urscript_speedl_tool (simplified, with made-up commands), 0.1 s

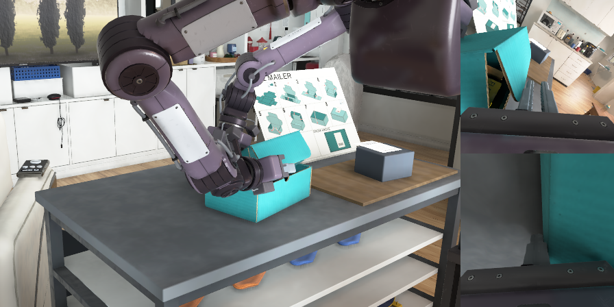R -23 407 1226, -25 91 -32, 79 0 -62, 0. L 133 344 1107, 67 15 73, 71 -44 -56, 12. Base. Camera 462, 1 27 96, 100 -2 0

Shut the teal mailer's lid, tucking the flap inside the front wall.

right: speedl(in_tool([0.003, -0.001, 0.007, 0.00, 0.00, 0.00]), a=5)
right: rq_move(255)
left: speedl(in_tool([0.006, -0.068, -0.003, 0.00, 0.00, 0.00]), a=5)
left: rq_move(227)
set_base([0.000, 0.000, 0.00])
